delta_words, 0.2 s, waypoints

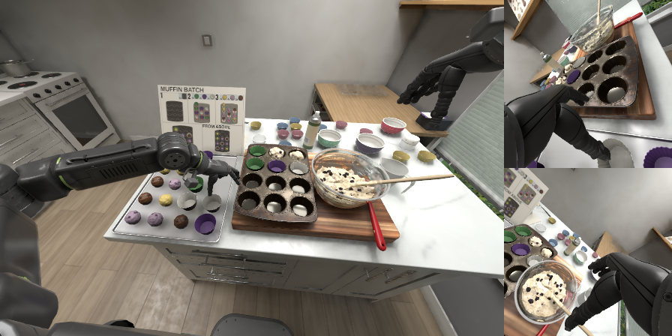R 320 147 310, 0 100 0, 11 0 99, 81, tips 13 -10 103, 18 89 104, 3 90 105, -11 90 102, -24 88 86. L -89 421 342, 3 100 -4, -85 1 -52, 81, tips 12 9 103, 20 -87 105, 5 -88 105, -9 -34 55, -18 -33 50. Base. Camera 1439, 0 70 71, 100 0 0

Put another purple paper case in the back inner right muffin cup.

R right 0 tipaway 0 L left 38 down 6 near 54 tipnear 1t500500500i500500500m500500500r500500500l500500501 B500500500
